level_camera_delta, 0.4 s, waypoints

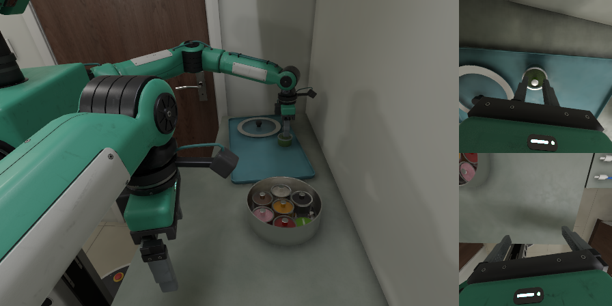R -107 299 234, 0 100 0, 12 0 -99, 110. L 186 463 861, 0 100 1, -8 1 -100, 31. Base. Camera 1376, -4 54 84, 100 8 0

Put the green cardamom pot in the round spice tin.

R500500500 L500507499500500500500 B500500500
